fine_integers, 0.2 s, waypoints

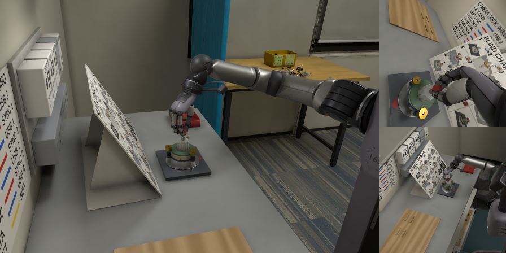R 402 -450 121, -1 1 -100, 96 28 0, 11, tips 14 26 104, 21 50 105, 6 49 105, -8 36 47. Base. Camera 872 263 546, -51 -74 -43, -83 56 4
40196,-44994,12054,-18741,-25084,-75,1096,1364,2595,10417,2069,4956,10537,586,4946,10492,-818,3598,4666,0,0,0

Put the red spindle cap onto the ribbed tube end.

40196,-44994,11054,-18735,-25092,-71,1,1609,4979,9502,1780,3703,10043,469,3751,9895,-814,3508,4748,13,-1,5
